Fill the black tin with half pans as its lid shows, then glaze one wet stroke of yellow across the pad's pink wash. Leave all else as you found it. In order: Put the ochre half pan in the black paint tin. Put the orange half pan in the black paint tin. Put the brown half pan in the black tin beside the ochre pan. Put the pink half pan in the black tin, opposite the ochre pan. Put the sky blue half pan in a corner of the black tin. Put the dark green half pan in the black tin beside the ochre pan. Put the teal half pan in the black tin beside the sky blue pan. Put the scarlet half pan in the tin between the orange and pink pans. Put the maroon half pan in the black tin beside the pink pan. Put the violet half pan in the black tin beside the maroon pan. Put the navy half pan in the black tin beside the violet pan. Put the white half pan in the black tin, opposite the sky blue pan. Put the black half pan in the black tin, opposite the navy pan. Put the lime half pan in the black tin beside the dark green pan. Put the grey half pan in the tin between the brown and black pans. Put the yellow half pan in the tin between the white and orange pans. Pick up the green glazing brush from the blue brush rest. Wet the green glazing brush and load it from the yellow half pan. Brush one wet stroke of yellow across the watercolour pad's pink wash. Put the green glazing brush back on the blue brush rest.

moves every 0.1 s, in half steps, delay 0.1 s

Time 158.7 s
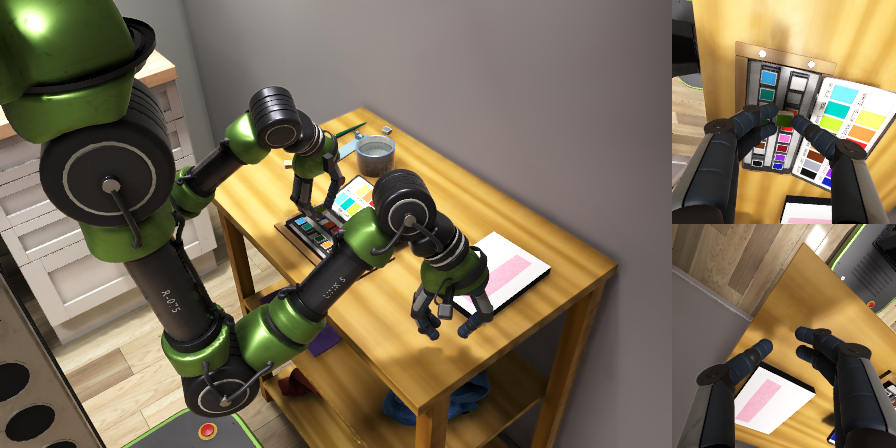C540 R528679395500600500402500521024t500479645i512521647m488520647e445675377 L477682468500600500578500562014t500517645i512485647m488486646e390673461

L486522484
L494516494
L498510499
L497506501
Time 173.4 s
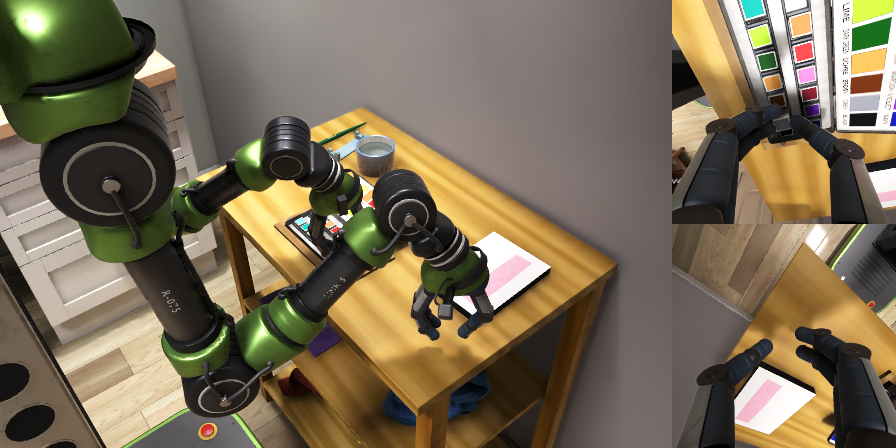C540 R528679395500600500402500521024t500479645i512521647m488520647e445675377 L488686449500600500595500530012t500515645i512488645m488485647e396671457

L497502501
hold
hold
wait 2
L499500502500504500500
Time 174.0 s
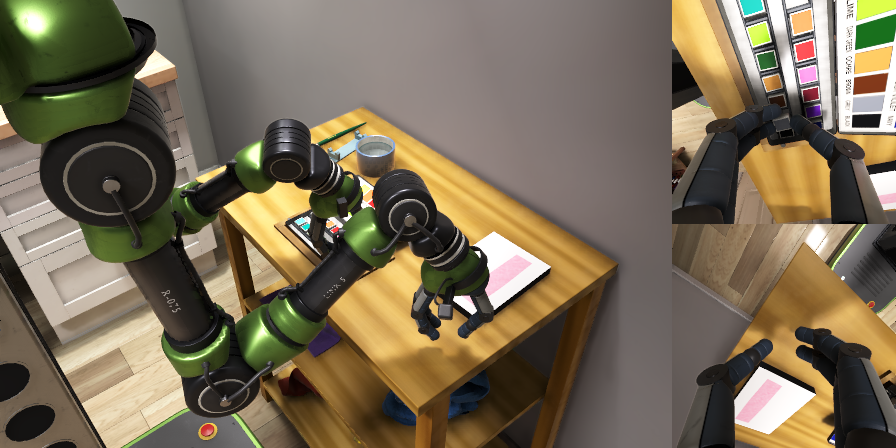C540 R528679395500600500402500521024t500479645i512521647m488520647e445675377 L488686449500600500595500530012t500515645i512488645m488485647e396671457

L502502501500508500500
L502506501
L500508500500504500500
L497510501m500506498
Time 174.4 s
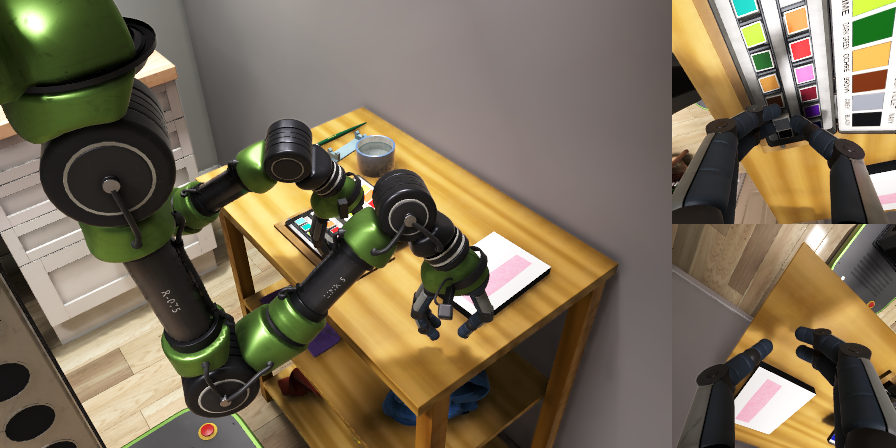C540 R528679395500600500402500521024t500479645i512521647m488520647e445675377 L488687449500600500596500526012t500515645i512488645m488485647e395671458

L497510501
hold
L497506501m500504499
L497508501t500499500m500501500
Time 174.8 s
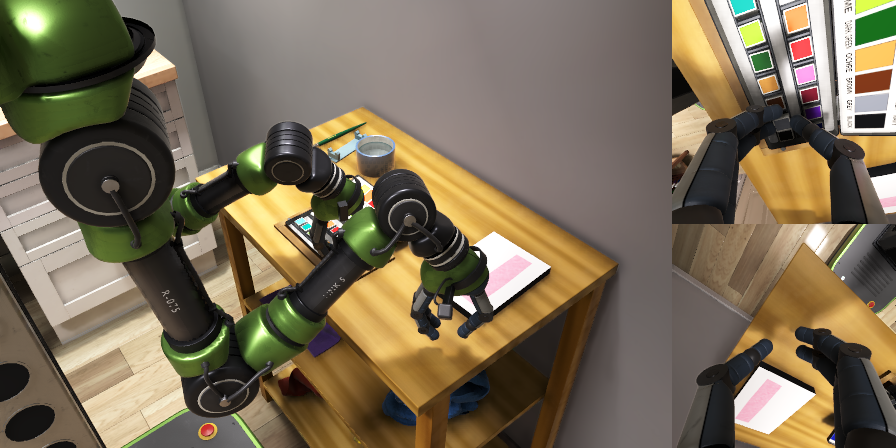C540 R528679395500600500402500521024t500479645i512521647m488520647e445675377 L488688449500600500597500526011t500515645i512490644m488485647e395671458

Lt500501500m500499500
Lt500502500i500497501m500498500
Lt500504500i500495501m500497500
Li500494502m500497500
